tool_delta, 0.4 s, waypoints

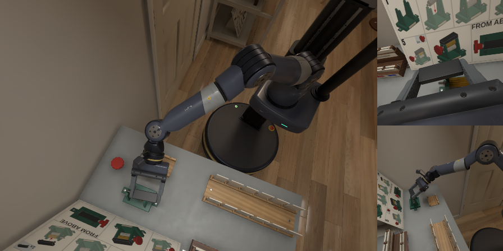R -81 711 60, -16 52 -84, -98 0 18, 79. Camera 859, 8 91 41, 100 -9 0

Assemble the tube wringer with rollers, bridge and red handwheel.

R482536505483500510490
